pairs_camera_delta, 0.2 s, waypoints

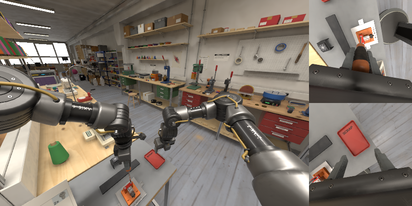R 46 289 645, -11 75 65, 93 -15 34, 69. L -130 288 491, 0 92 40, 22 39 -89, 29. Base. Camera 673, 0 -91 -40

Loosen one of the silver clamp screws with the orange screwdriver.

R: position x=+0 y=+0 z=+0 | L: position x=+1 y=+0 z=+1 rotation rx=+0.0 ry=+26.1 rz=+11.5 grip=-29 | base forward=+0 left=+0 turn_left=+0.0
